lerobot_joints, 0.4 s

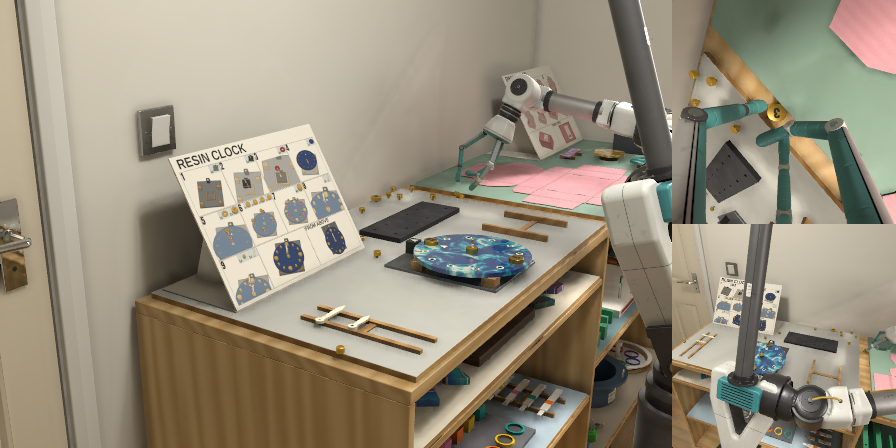R joints 130 70 -104 73 -63 78 -14, 714 -404 869, 31 38 -87, -90 -18 -40, 48, tips 0 -31 200, -25 -14 168, -27 16 200. Torso joints 123. Base. Camera -316 1467 1418, 60 -74 -30, -78 -63 0
{"j1.pos": 129.7, "j2.pos": 69.7, "j3.pos": -103.5, "j4.pos": 72.7, "j5.pos": -63.5, "j6.pos": 77.9, "j7.pos": -13.9, "grip.pos": 27, "thumb_x.pos": 0.0, "thumb_y.pos": -31.1, "thumb_z.pos": 200.1, "index_x.pos": -25.2, "index_y.pos": -14.3, "index_z.pos": 168.4, "middle_x.pos": -26.9, "middle_y.pos": 15.6, "middle_z.pos": 199.9, "t1.pos": 123.1, "forward.pos": 0.0, "left.pos": 0.0, "turn_left.pos": 0.0}

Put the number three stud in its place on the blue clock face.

{"j1.pos": 127.0, "j2.pos": 69.5, "j3.pos": -103.7, "j4.pos": 74.4, "j5.pos": -64.3, "j6.pos": 73.5, "j7.pos": -12.7, "grip.pos": 27, "thumb_x.pos": 0.0, "thumb_y.pos": -31.1, "thumb_z.pos": 200.1, "index_x.pos": -24.8, "index_y.pos": -14.9, "index_z.pos": 168.8, "middle_x.pos": -27.0, "middle_y.pos": 15.6, "middle_z.pos": 199.8, "t1.pos": 123.1, "forward.pos": -0.2, "left.pos": 0.1, "turn_left.pos": 0.0}
